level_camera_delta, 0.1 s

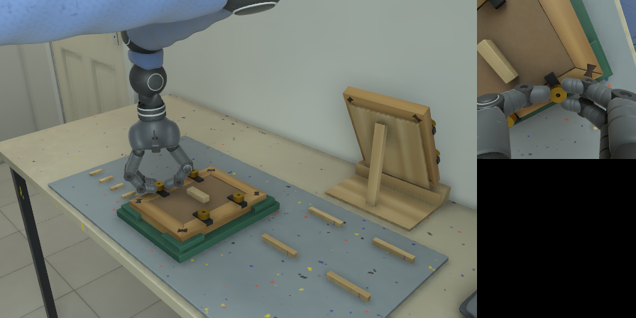R -189 552 973, 1 100 1, -99 1 -14, 14, tips 0 -20 158, 15 16 159, -15 17 160. Base. Camera 614, -1 44 90, 100 1 0

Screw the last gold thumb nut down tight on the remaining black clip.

R500500500500550500486t500504499i500498499m500496499 B500500500
